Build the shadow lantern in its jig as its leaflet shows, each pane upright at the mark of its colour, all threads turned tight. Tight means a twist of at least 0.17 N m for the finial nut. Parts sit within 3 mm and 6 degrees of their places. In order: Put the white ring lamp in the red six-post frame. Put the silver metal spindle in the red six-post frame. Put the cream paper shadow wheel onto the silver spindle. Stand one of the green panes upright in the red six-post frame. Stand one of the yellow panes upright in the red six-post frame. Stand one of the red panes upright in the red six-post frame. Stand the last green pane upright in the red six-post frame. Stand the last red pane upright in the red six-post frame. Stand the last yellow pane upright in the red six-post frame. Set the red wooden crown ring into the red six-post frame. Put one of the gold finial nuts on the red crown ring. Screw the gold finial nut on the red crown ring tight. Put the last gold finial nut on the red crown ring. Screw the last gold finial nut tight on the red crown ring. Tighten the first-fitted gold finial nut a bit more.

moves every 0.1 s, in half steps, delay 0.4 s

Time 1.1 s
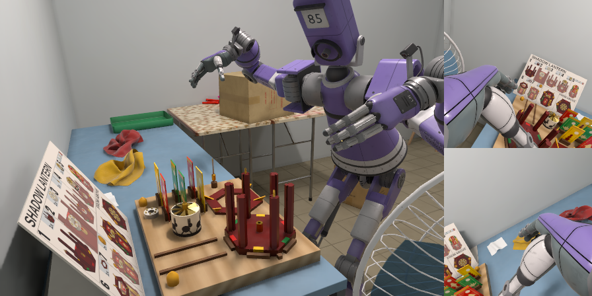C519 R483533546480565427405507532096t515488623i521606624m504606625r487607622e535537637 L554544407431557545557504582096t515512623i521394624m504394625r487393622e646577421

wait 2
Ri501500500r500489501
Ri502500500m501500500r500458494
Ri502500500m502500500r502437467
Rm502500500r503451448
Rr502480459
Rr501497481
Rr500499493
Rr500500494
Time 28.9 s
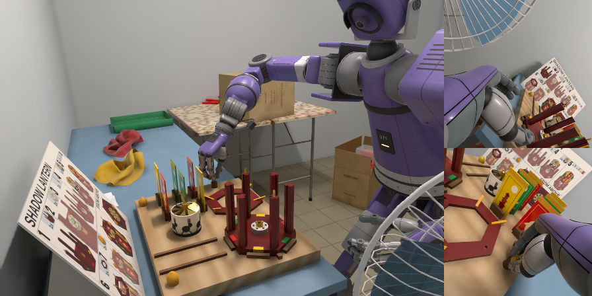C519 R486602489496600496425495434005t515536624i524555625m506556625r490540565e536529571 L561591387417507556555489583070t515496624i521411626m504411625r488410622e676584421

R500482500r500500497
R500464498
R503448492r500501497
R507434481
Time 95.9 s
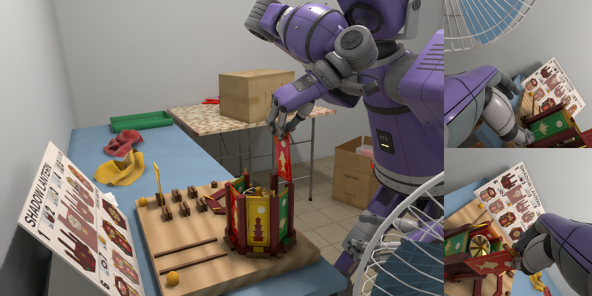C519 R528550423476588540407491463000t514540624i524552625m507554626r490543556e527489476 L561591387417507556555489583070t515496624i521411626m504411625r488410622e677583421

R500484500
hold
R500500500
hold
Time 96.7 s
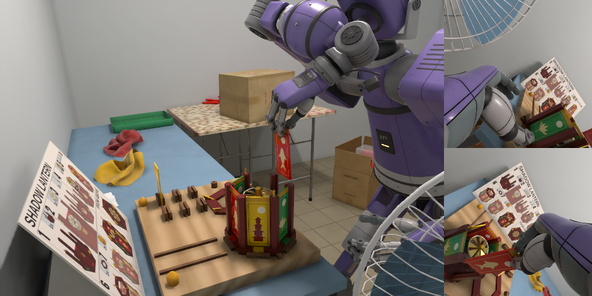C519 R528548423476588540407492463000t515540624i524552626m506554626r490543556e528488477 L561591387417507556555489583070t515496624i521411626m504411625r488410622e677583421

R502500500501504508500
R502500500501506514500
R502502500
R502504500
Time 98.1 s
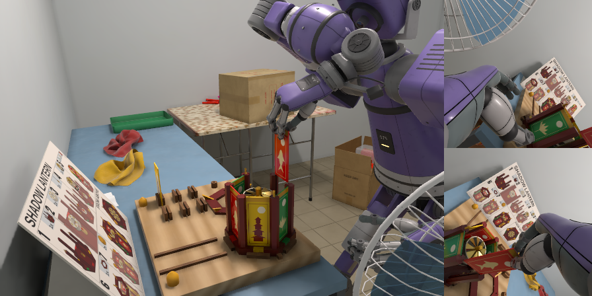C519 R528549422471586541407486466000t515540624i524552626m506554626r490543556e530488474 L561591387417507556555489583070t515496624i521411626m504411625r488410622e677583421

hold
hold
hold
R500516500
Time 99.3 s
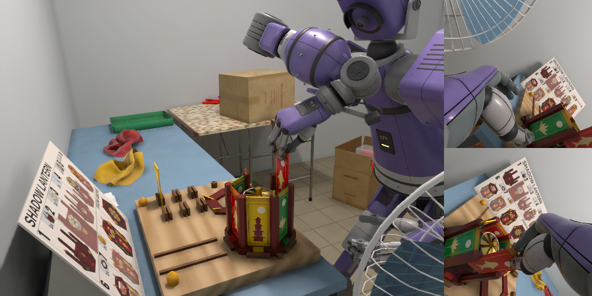C519 R528563422471586541407486466000t515540624i524552626m506553625r490543556e525498470 L561591387417507556555489583070t515496624i521411626m504411625r488410622e677583421

R500526500t503513495i498493497m500494496e498526496
R500514500t501504499i499498499m500498499e498510500
Rt500499500i500501500m500501500e500500500
Rt500499500i500501500
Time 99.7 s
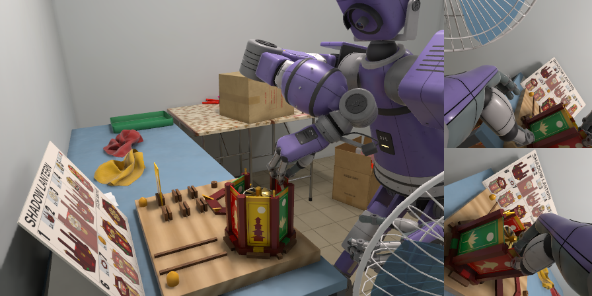C519 R528578422471586541407485467000t515540624i524552625m506553625r490543556e522515467 L561591387417507556555489583070t515496624i521411626m504411625r488410622e677583420

Rt500498500i500502500m500502500
Rt501498500i500502500m500502500
Rt501495500i500507500m500506500r500499502
Rt500495500i500507500m500506500r500499505
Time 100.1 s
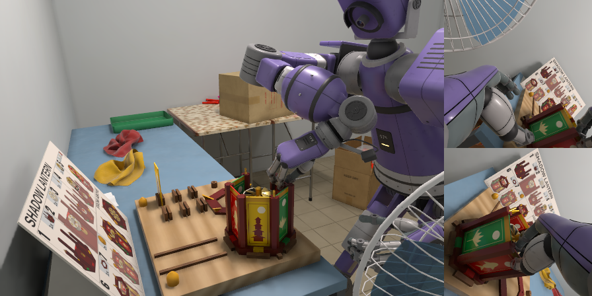C519 R528580422471586541407485467001t514538624i524553626m506555626r490543556e522517467 L561592387417507556555489583070t515496624i521411626m504411625r488410622e676583421

Rr500497506
Rr500498506
Rr500499505
hold
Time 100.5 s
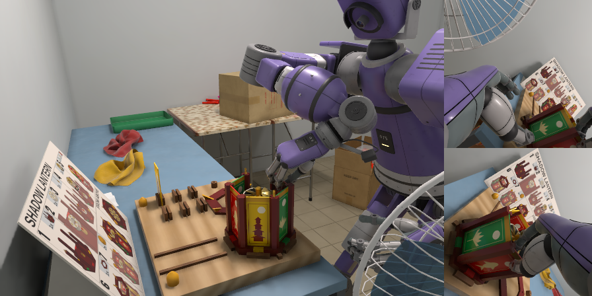C519 R528580422471586541407485467011t515533624i524559625m506560626r490542558e522517467 L561591387417507556555489583070t515496624i521411626m504411625r488410622e676583421

Rr500500502
hold
hold
R500484500t500499500i500501500
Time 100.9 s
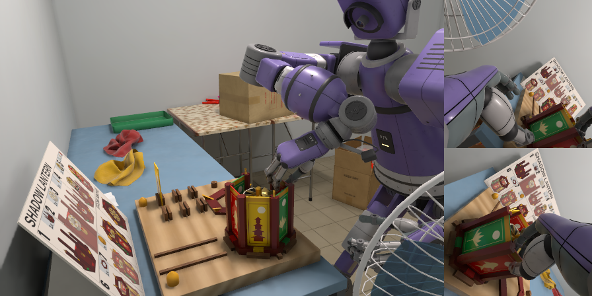C519 R528580422471586541407485467015t515532624i524561626m506562626r490540565e522517467 L561591387417507556555489583070t515496624i521411626m504411625r488410622e676583421

R498466500
R492450505
R479448512502498498500
R450458526e486448549
R423474542500498496500e485428571
R406484551e484432583
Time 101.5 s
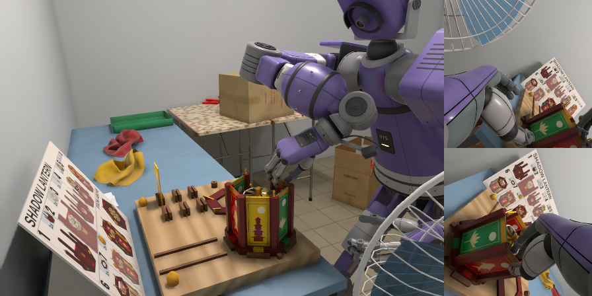C519 R528577422471587541407485467016t515531624i524562626m506562626r490540566e522515467 L561591387417507556555489583070t515496624i521411626m504411625r488410622e676583421

R404488553500498496500m501500500e480462586
R406494551502498496500
R404502551500498496500
R404508551500498498500
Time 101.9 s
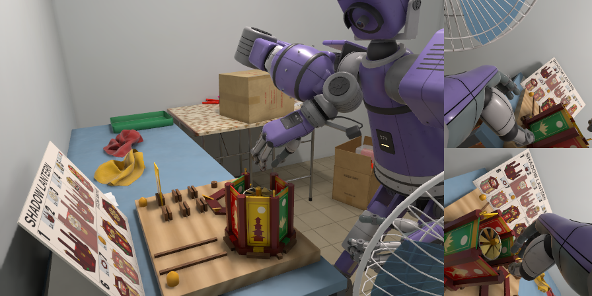C519 R519568427472587541407486465016t515531624i524562626m506562626r490540566e519504477 L561591387417507556555489583070t515496624i521411626m504411625r488410622e676583421

R406512551500496498500
R406514551500496496500e483526573
R404514551
R404516551500498498500
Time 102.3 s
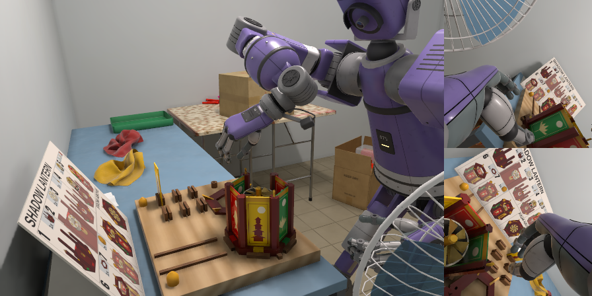C519 R499567438474587541407489464016t515531624i524562626m507562626r490540566e514499495 L561591387417507556555489583070t515496624i521411626m504411625r488410622e677584420

R406516551500498498500
R406514551500498498500
R404514551500498496500
R404516551
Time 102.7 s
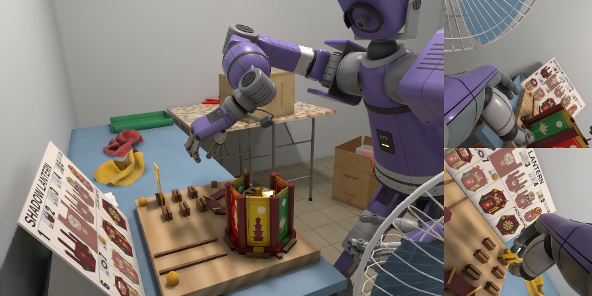C519 R479570448475588541408491462016t515531624i524562626m507562626r490540566e511504510 L561591387417507556555489583070t515496624i521411626m504411625r488410622e676583421

R411518547500498498500
R440530533
R471542516500498500500t500502500i500496500m500496500
R492544503t500505500i500494500m500494500
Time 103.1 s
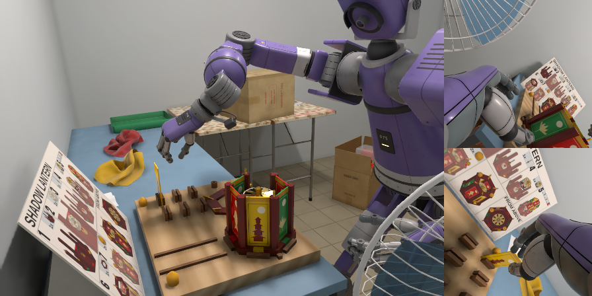C519 R457573460478589541408495461016t515531624i524562626m507562626r490540566e510509520 L561591387417507556555489583070t515496624i521411626m504411625r488410622e676583421

R498536500i500494500m500494500
R500520498t500504500i500494499m500494499
Rt500504500i500494499m500494499
Rt500504500i500495500
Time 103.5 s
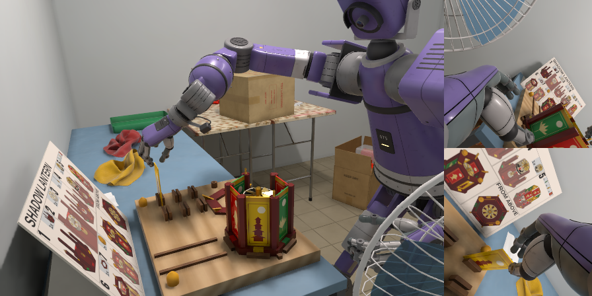C519 R446580466478589541408496460013t515532624i524560626m507560626r490540566e509514521 L561591387417507556555489583070t515496624i521411626m504411625r488410622e676583421

R502500500t500501500i499499500m499500500
Rt501507498i498498499m499498499r500500499
Rt502513495i498496497m499495497r500500497
Rt502517494i498493497m499492496
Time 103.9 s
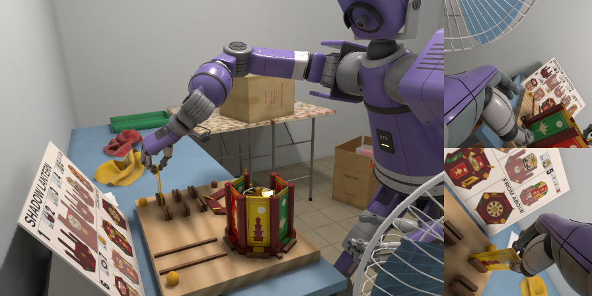C519 R446584466478589541409495460002t515537624i524554625m507553625r490540566e509515521 L561591387417507556555489583070t515496624i521411626m504411625r488410622e676583421

Rt502515494r500500497
R500496500t502515494i498492497m500491496r500500497
R500484500
R500466498i499492497r500500497
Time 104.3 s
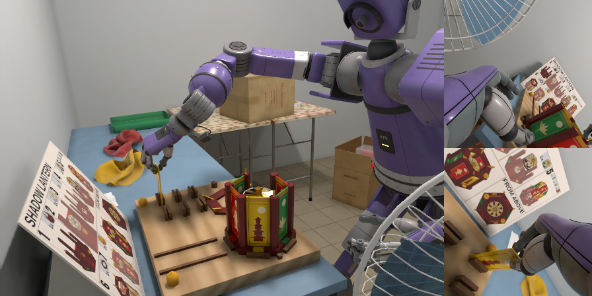C519 R446584466478589541409495460000t515539624i523553625m506553625r490540564e509515521 L561591387417507556555489583070t515496624i521411626m504411625r488410622e676583421

R504450498500498500500
R512442495500494498500t501515494m498492496r500501497
R535436485500484498500
R560438473500474500500
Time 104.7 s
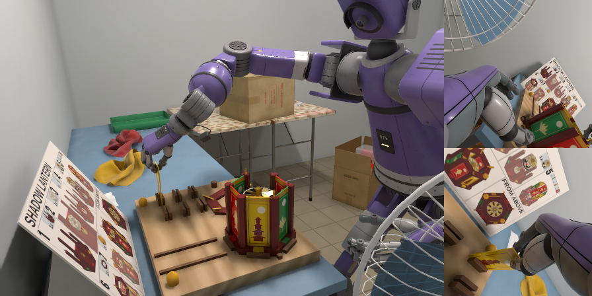C519 R446583466478589541409495460000t515539624i523552625m507552625r490540561e509515521 L561591387417507556555489583070t515496624i521411626m504411625r488410622e676583421

R576440466500466500500i498493497r500501499
R582442464500464500500e520460529
R582442464500464498500
R582444464500464498500r500501499
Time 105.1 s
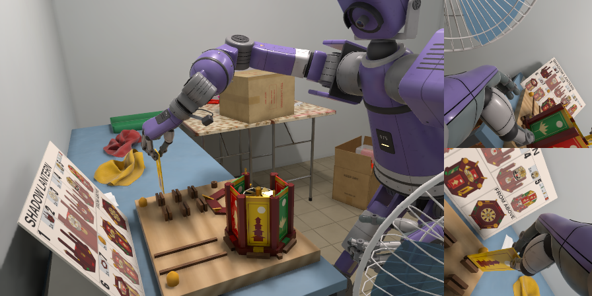C519 R449571464476589539411496455000t515539624i524552625m506552625r490541557e511509524 L561591387417507556555489583070t515496624i521411626m504411625r488410622e676583421

R582444464500464498500
R582446464500464500500
R583452462500462500500
R587460459500462498500
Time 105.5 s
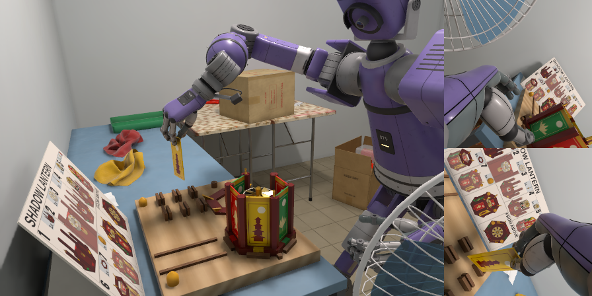C519 R465559457467589532424495435000t514539624i523552625m505552625r490542556e515502530 L561591387417507556555489583070t515496624i521411626m504411625r488410622e677584420

R589472461500464498500e510478499
R591480459500464498500e510476493
R593488459500464498500
R591492459500464498500
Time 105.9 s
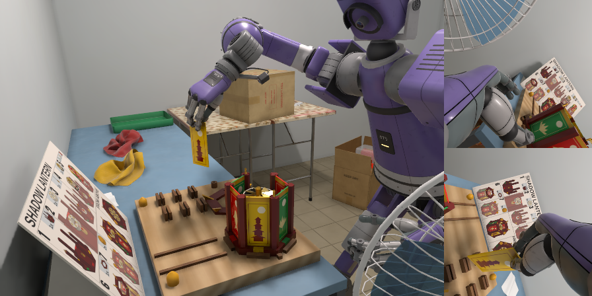C519 R482548449459589522444495417000t514539624i523552625m505552625r490543556e518496534 L561591387417507556555489583070t515496624i521411626m504411625r488410622e677584420

R589494459500466500500
R576498464498470500500
R550504476498480498500
R527508488500488498500t500515494
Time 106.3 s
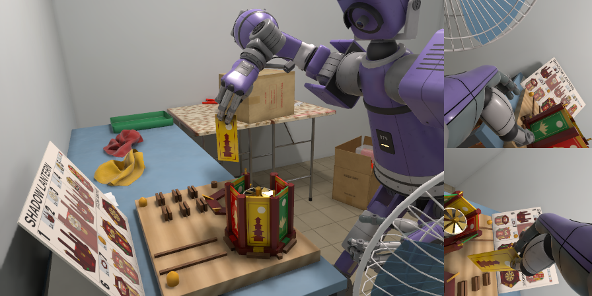C519 R500544441455589511467495406000t514539624i523552625m505552625r490543556e520492532 L561592387417507556555489583070t515496624i521411626m504411625r488410622e677584421

R510508495
hold
hold
hold
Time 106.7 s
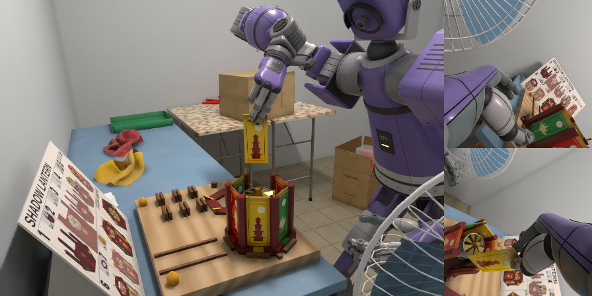C519 R516543433454589501487494401000t514539624i523552625m505552625r490543556e520490528 L561591387417507556555489583070t515496624i521411626m504411625r488410622e677583420

R500508498
R500516496498500502500
R500522496
R500520498500500502500e498502494
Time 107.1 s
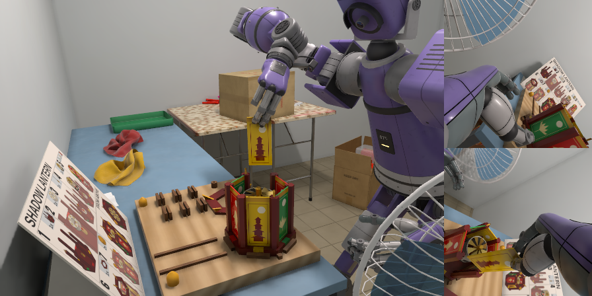C519 R517544432454589500489495401000t514539624i523552625m505552625r490543556e519491528 L561591387417507556555489583070t515496624i521411626m504411625r488410622e677583420

R500514500
hold
hold
hold
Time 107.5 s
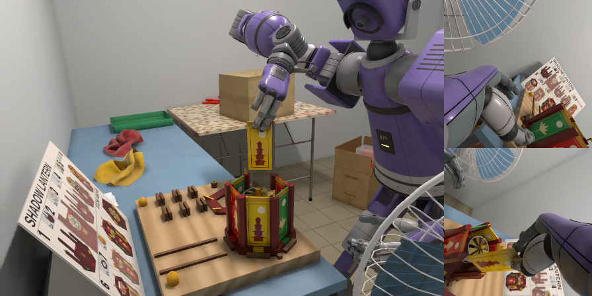C519 R517548432453588500490494401000t514539624i523552625m505552625r490543556e518492526 L561591387417507556555489583070t515496624i521411626m504411625r488410622e677584420

hold
R500502500
R500504500
R500508500
R500512500500498500500
R500512500
R500508500
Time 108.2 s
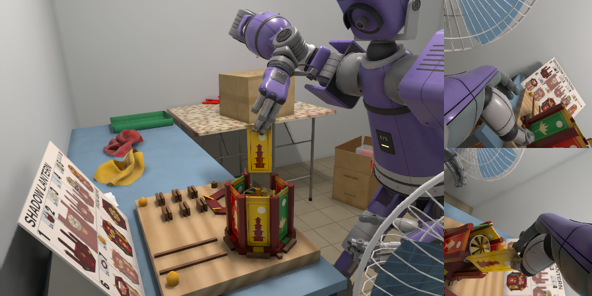C519 R517549432453588500489494401000t514539624i523552625m505552625r490543556e518492526 L561591387417507556555489583070t515496624i521411626m504411625r488410622e677584420

R500504500
hold
hold
R500516500
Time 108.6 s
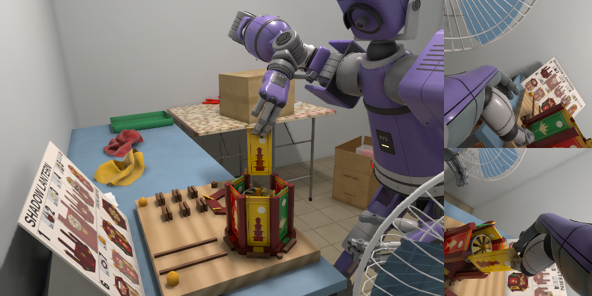C519 R517551432453588499490494401000t514539624i523552625m505552625r490543556e517493526 L561591387417507556555489583070t515496624i521411626m504411625r488410622e677584420

R500536500
R500554500500502502500
R500566500t500514495m500492495
R500578500
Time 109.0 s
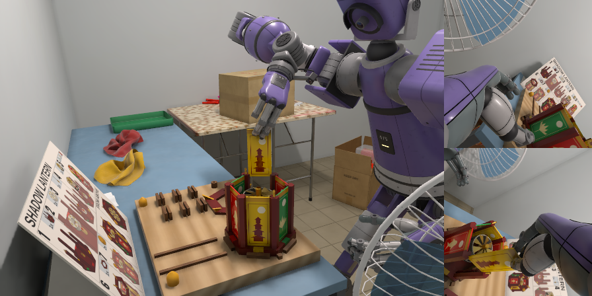C519 R517551432453588499490494401000t514539624i523552625m505552625r490543556e517493526 L561591387417507556555489583070t515496624i521411626m504411625r488410622e677584420

R502586500e477552482
R500578500e481550483
R500560500e485544489
R500542502e490532497
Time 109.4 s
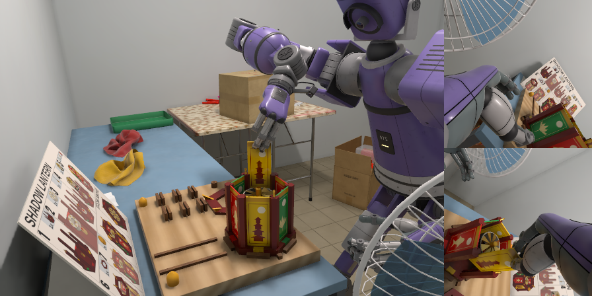C519 R517563432452588500489494401000t514539624i523552625m506551625r490543556e513502522 L561591387417507556555489583070t515496624i521411626m504411625r488410622e677584420

R500528502t500511496i499495498m500494497e496518494
Rt500504499i500498499m500498499
R500504500t500499500i500501500m500501500
Rt500499500i500501500
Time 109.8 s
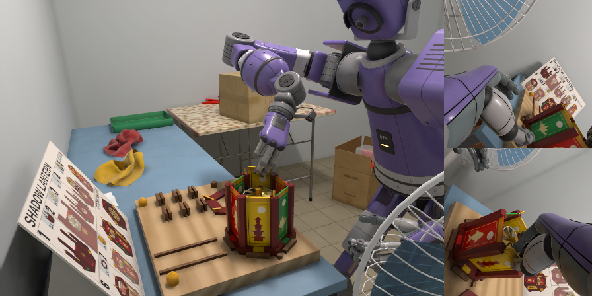C519 R517577432452588500489494401000t514538624i523552625m506551625r490543556e510511519 L561591387417507556555489583070t515496624i521411626m504411625r488410622e677583420

Rt500498500i500502500m500502500
Rt500498500i500502500m500502500
Rt500495500i500507500m500507500r500499502
Rt501496500m500507500r500499505
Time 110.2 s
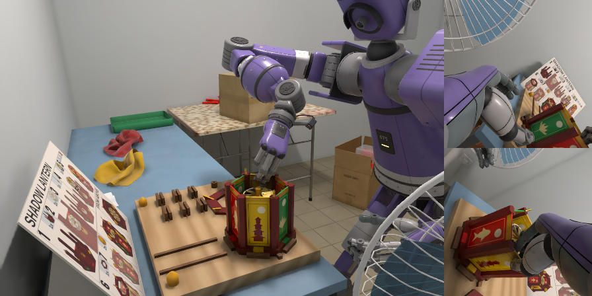C519 R517580432452588500489494401001t514537624i524553625m506553625r490543556e510512519 L561591387417507556555489583070t515496624i521411626m504411625r488410622e677584420

Ri500505500r500499505
Rr500499506
Rm500501500r500499505
Ri500501500r500499504
hold
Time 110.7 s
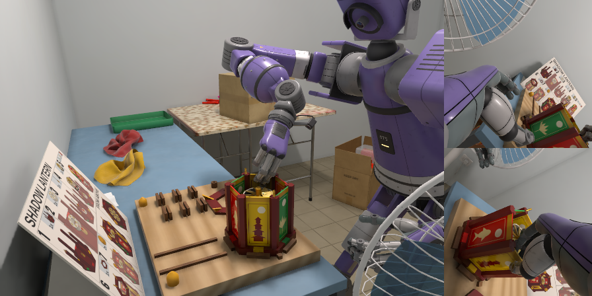C519 R517580432452588500489494401012t514533624i524559625m506559625r490542558e510512519 L561591387417507556555489583070t515496624i521411626m504411625r488410622e677584420

Rr500500501
Rr500500501
R500498500
R500488500
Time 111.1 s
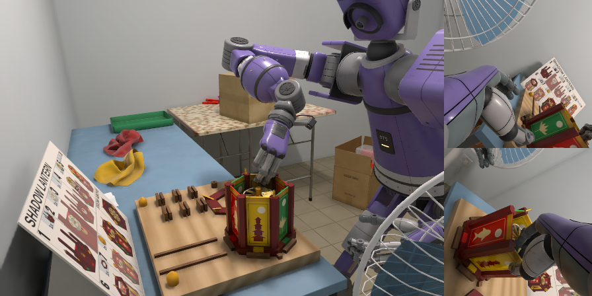C519 R517580432452588500489494401015t515532624i524561625m506561625r490540565e510512519 L561591387417507556555489583070t515496624i521411626m504411625r488410622e677584420

R500474500
R500456500
R500446500
R500454500
R500470500
R500486500
